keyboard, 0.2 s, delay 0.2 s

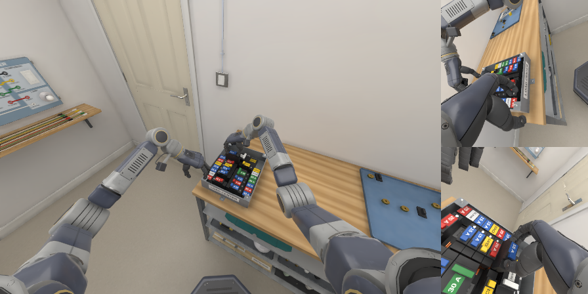R 66 548 544, 0 100 0, -88 0 48, 38, tips 15 19 124, 23 72 125, 6 72 125, -10 43 56, -22 42 51. L -104 534 387, 1 100 0, -100 1 -2, 53, tips 15 -13 125, 24 -81 126, 6 -81 126, -10 -40 66, -21 -39 60. Base. Head -3 43. Camera 672, 0 68 73, 100 0 0

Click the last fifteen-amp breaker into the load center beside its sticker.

R> f12 s1 x15 thumb 0 1 -1 index 0 -1 0 L> x1
